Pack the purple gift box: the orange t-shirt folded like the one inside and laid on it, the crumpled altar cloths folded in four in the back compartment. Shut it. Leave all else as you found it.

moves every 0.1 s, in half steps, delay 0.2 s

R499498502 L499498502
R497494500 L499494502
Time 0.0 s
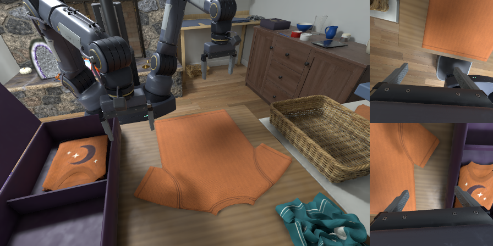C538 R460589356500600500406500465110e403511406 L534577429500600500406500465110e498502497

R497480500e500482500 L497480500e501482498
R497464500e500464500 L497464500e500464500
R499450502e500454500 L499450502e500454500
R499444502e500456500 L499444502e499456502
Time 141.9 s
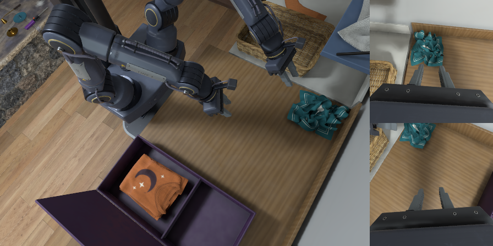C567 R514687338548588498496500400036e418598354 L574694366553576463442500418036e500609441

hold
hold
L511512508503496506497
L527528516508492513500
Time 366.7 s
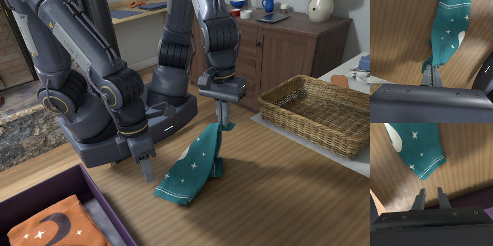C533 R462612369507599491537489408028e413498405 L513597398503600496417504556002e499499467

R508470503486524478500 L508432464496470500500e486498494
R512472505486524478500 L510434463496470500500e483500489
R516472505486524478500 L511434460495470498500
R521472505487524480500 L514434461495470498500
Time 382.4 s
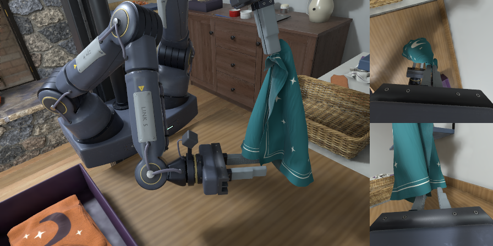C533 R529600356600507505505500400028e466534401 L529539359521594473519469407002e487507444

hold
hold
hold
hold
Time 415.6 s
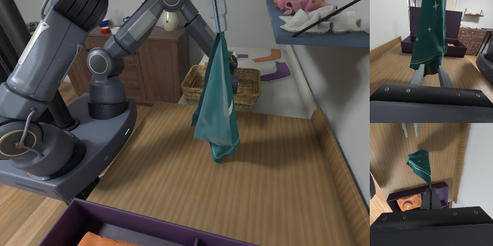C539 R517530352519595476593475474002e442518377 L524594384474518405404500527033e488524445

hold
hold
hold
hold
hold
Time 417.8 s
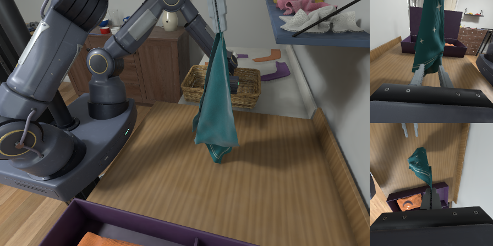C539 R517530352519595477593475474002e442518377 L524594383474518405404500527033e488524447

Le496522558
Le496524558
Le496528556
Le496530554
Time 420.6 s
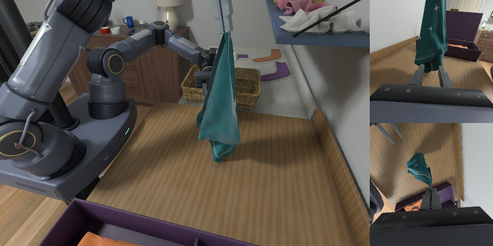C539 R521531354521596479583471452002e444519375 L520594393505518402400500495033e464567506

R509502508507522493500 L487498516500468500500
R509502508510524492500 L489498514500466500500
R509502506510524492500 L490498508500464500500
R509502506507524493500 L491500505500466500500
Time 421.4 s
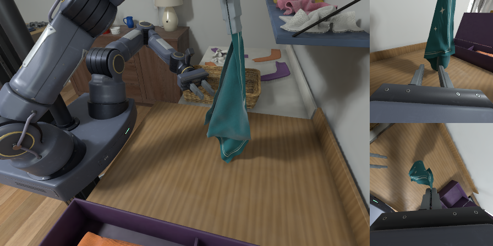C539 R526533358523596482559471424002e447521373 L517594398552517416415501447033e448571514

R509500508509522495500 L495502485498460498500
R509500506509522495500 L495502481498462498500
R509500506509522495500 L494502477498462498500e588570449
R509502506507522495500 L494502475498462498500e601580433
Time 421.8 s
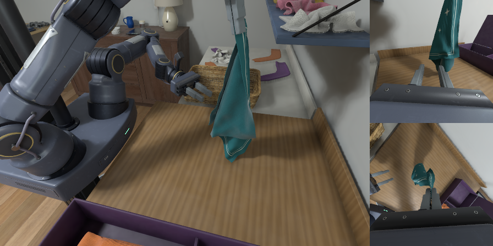C539 R528533359524596484544475414002e450521371 L516595395573515434433501426033e457581510

R507502505507520495500 L493502472500464498500e610578408
R507502507507520495500 L493504470500466498500
R505500505507518497500 L493504468498468498500
R506502503507518497500 L493504468498468498500
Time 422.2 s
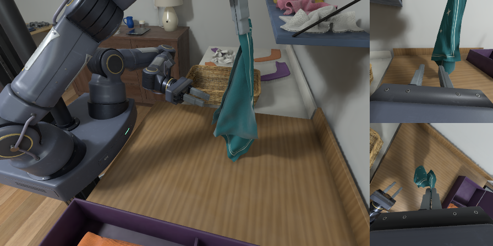C539 R531534361525596485530478407002e452522368 L515595389588513454453501412033e478597492

R505500505507516497500 L495502469500470498500
R505500507507516497500 L493502470500472498500e552538379
R494498497498496500500 L498498502500500500500
hold
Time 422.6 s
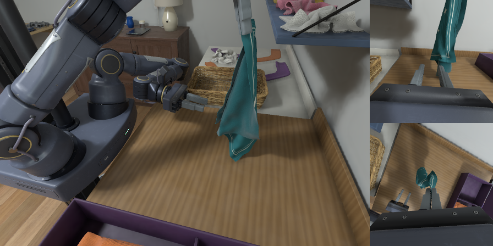C539 R533535362524596487518482403002e454523365 L514596386593512465465500407033e488603478

hold
hold
hold
hold
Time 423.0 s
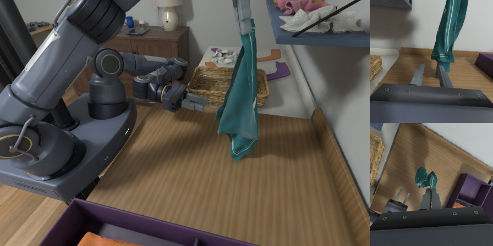C539 R532534361525596486523480405002e453523367 L514596386593512465464500407033e488603478

hold
hold
hold
hold
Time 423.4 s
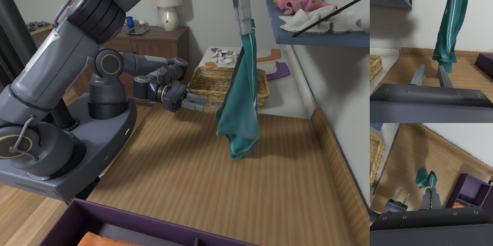C539 R532534361525596486523480405002e453523367 L514596386593512465464500407033e488603478

hold
hold
hold
hold
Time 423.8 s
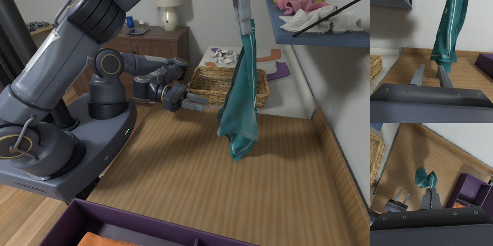C539 R532534361525596486523480405002e453523367 L514596386593512465464500407033e488603478

hold
hold
hold
hold
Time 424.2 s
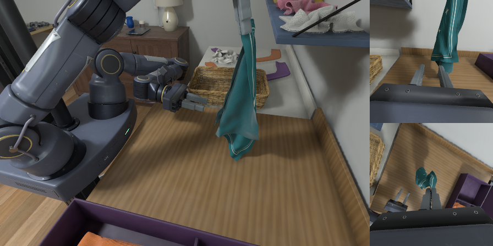C539 R532534361525596486523480405002e453523367 L514596386593512465464500407033e488603478

hold
hold
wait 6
Le511470498
Le525428498
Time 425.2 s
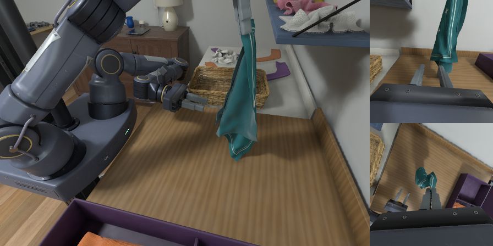C539 R532534361525596486523480405002e453523367 L514596386593512465464500407033e488603478

Le532398493
L498498498e531386485
Le526388478
Le519390471
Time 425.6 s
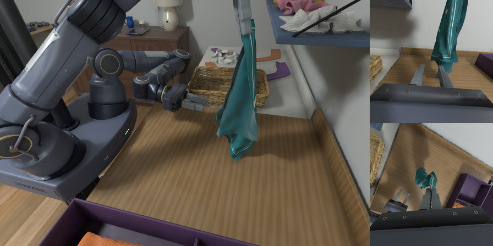C539 R532534361525596486523480405002e453523367 L514596386593512464464500407033e494584476

Le514392466
Le508394457
Le503398452
Le497406449
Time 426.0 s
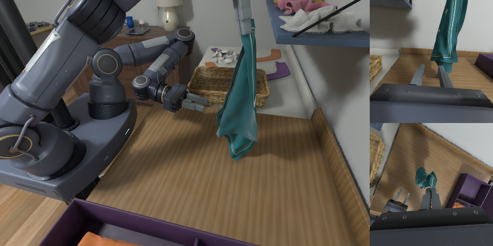C539 R532534361525596486523480405002e453523367 L514596386593512464464500407033e497562469

Le493410446
Le489420445
Le493450462
hold
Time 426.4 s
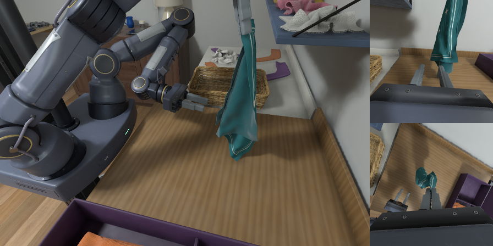C539 R532534361525596486523480405002e453523367 L514596386593512464464500407033e496543458

R496498499
hold
hold
L497498491500494500500
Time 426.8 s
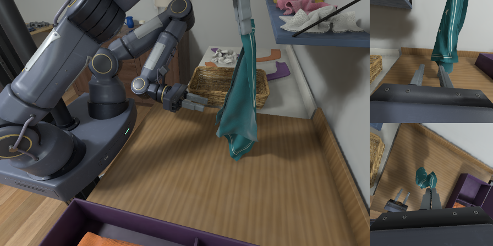C539 R532534361525596486523480405002e453522367 L514596386593512465464500407033e495541456

L495496481500490502500
L494496475502486502500
L493496470502482502500
L495496469501480504500
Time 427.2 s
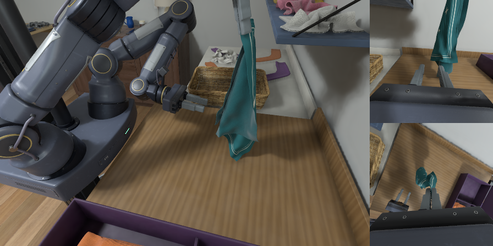C539 R532534361525596486523480405002e453522367 L514596383594513469469500405033e498543450

L496496467501480504500e512512431
L494494464501480504500e505506426
L494496466501480504500e498496422
L496496479500486502500e495490448
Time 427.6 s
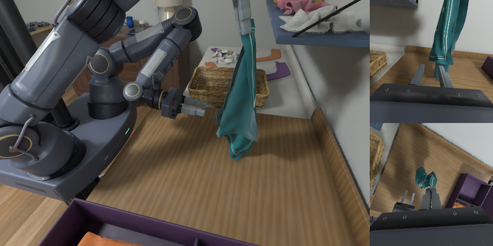C539 R532534361525596486523480405002e453523367 L513595377597516483482500402033e501546435

hold
hold
hold
hold
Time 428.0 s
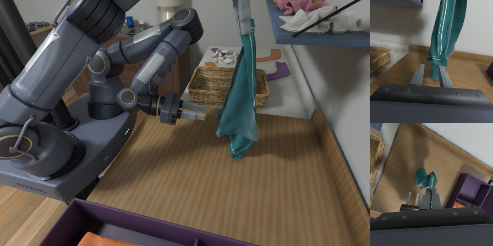C539 R532534361525596486523480405002e453523367 L513595373598517491491500400033e500545428

L497498485502492502500e490482468
L497498473501482504500e481468438
L498496465499478506500e477472433
L499496469499480506500e481482446
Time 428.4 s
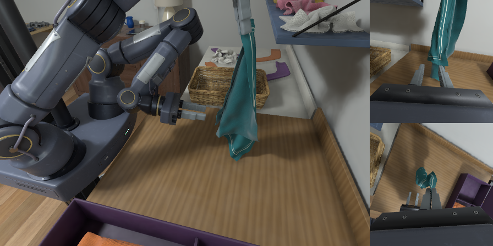C539 R532534362525596486523480405002e453523367 L513595372598518494494500400033e498542422

L501498472499482506500e482488452
L501498474501482504500e485492457
L502498478501484504500e488494465
L501498484499488504500e490496476
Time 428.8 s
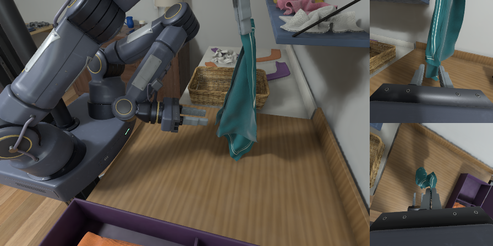C539 R532534361525596486523480405002e453523367 L513594365597522509509500400033e495539411

L499498492
L499498496500498500500
hold
hold
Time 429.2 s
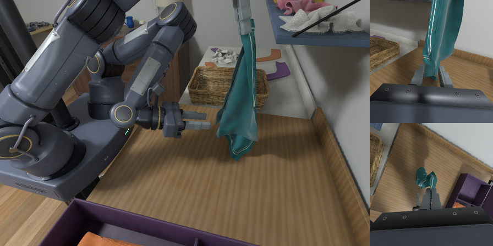C539 R532534361525596486523480405002e453523367 L514594362596524516516500401033e493538408

hold
hold
L498500502
hold
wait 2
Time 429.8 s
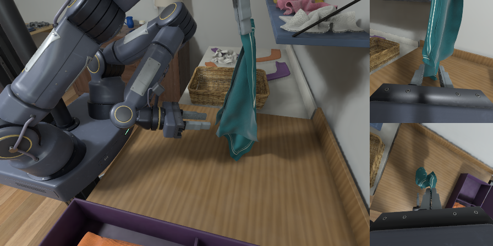C539 R532534361525596486523480405002e453523367 L514594363596524516517500401033e493538408

L504498501
L510500502e493486503
L513500504e489480502
L514500502e491482503
L516500503e495486505
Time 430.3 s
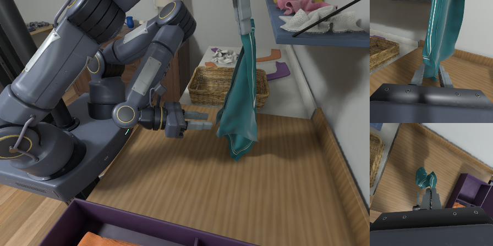C539 R532534361525596486523480405002e453523367 L516595363596524516517500401033e492536408

L518500503e493486505
L518500503e493486505
L518502503e493486503
L518500503e493486503
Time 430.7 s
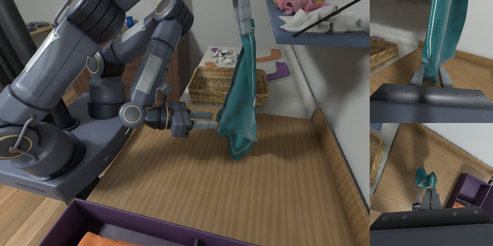C539 R532534361525596486523480405002e453523367 L520595364596524516517500401033e491533409

L516500503e493488503
L514502502e492488501
L510500502e492488499
L504498501e496492499
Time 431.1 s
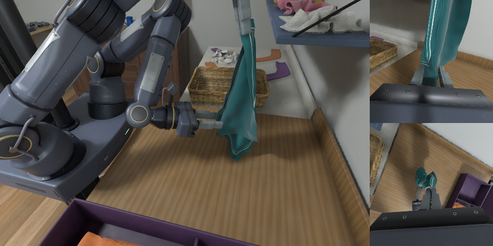C539 R532534361525596486523480405002e453523367 L524596364596524516516500401033e489530409

L500498500
hold
hold
L494498499500500500490e494496497
L492498499500500500478e489490492
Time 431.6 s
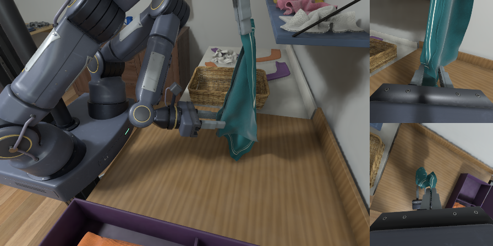C539 R532534361525596486523480405002e453522367 L525596364596524516517500401033e488529409

hold
L496498499
hold
hold
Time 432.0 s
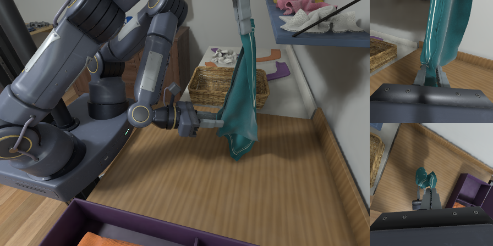C539 R532534361525596486523480405002e453523367 L524595364596524516517500401011e487528408

hold
L498498500500500500494
L498498500500500500494
hold
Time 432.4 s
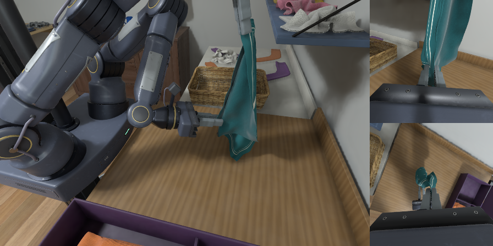C539 R532534361525596486523480405002e453523367 L524595364596524516516500401002e487528408

hold
hold
hold
hold
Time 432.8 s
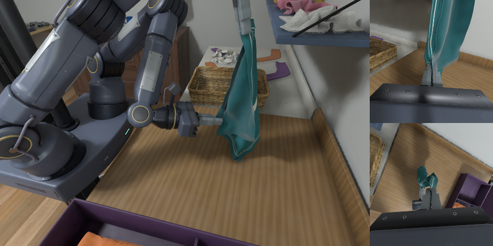C539 R532534361525596486523480405002e453523367 L524595364596524516517500401002e487528408

hold
hold
hold
hold
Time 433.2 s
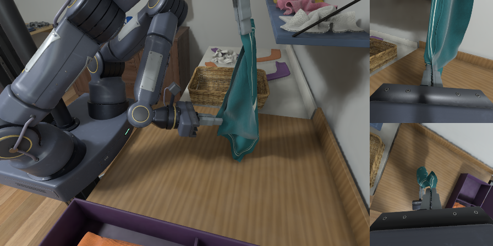C539 R532534361525596486523480405002e453523367 L524595364596524516517500401002e487528408

hold
hold
hold
hold
hold
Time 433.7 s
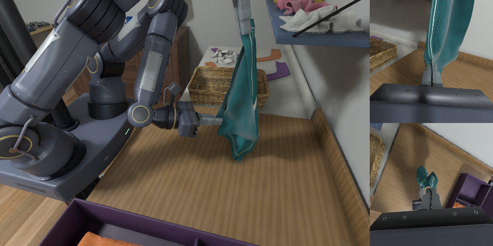C539 R532534361525596486523480405002e453523367 L524595364596524516517500401002e487528408

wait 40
L498498500500500500511
hold
hold
hold
hold
hold
hold
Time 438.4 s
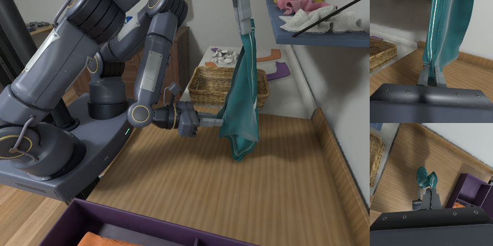C539 R532534361525596486523480405002e453523367 L524595364596524516517500401013e487528408

hold
hold
hold
hold
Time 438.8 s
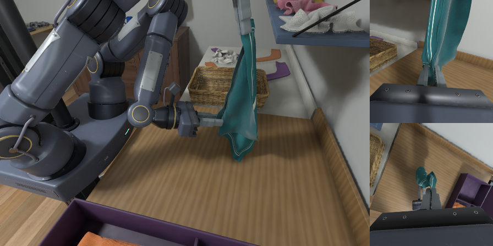C539 R532534361525596486523480405002e453523367 L524595364596524516517500401013e487528408

hold
hold
hold
hold
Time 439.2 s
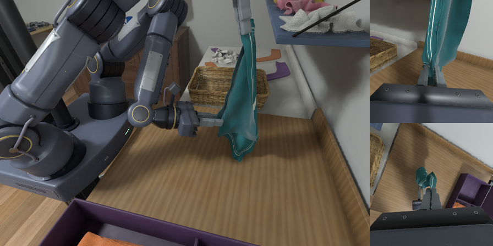C539 R532534361525596486523480405002e453523367 L524595364596524516517500401013e487528408

hold
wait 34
L494498501
L489498502e491492494
L487496502e489488492
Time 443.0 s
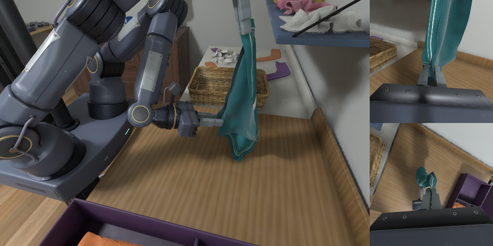C539 R532534361525596486523480405002e453523367 L524595364596524516517500401013e487528408

hold
hold
hold
hold
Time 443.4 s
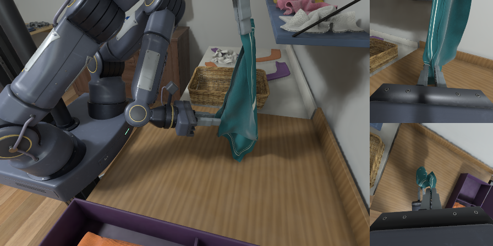C539 R532534361525596486523480405002e453522367 L522595364596524516516500401013e485526407

hold
hold
hold
L498498500500500500487
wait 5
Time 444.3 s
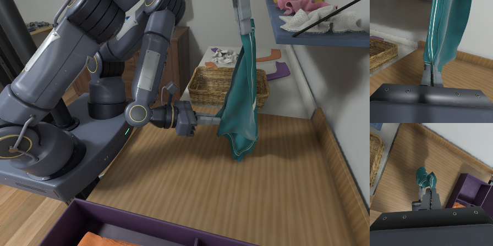C539 R532534361525596486523480405002e453522367 L522595364596524516517500401002e485526407

hold
hold
hold
hold
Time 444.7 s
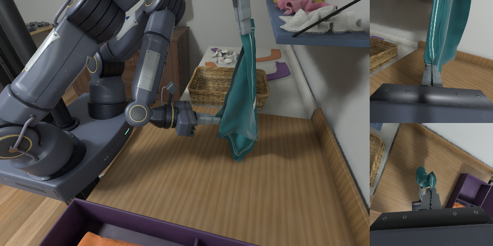C539 R532534361525596486523480405002e453522367 L522595364596524516516500401002e485526407

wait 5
R496500499500498500500 L495498503500506502500
R494500499 L491496506499510504500
R492498499500496500500 L490494510499512506500
R492498497500496500500 L490494510501514506500
R493500495500496500500 L490494512501516506500
